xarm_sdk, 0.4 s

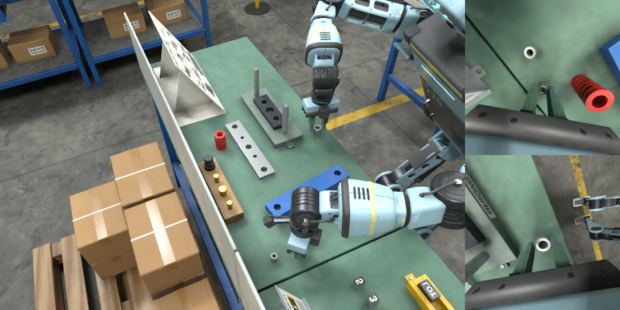R 464 -127 881, 1 0 -100, -100 0 -1, 33. L 671 316 882, 1 0 -100, -56 -83 -1, 18. Base. Camera 878 765 1811, -8 -67 -74, -98 19 -7
right.set_servo_cartesian([464.0, -127.3, 881.2, -179.7, -0.2, -90.2])
right.set_gripper_position(252)
left.set_servo_cartesian([671.5, 316.4, 881.6, -179.6, -0.1, -33.7])
left.set_gripper_position(143)
base.move(0.0, 0.0, 0.0)

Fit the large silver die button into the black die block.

right.set_servo_cartesian([467.0, -130.5, 893.2, -179.7, -0.2, -90.2])
right.set_gripper_position(0)
left.set_servo_cartesian([671.4, 316.4, 881.6, -179.6, -0.1, -33.7])
left.set_gripper_position(0)
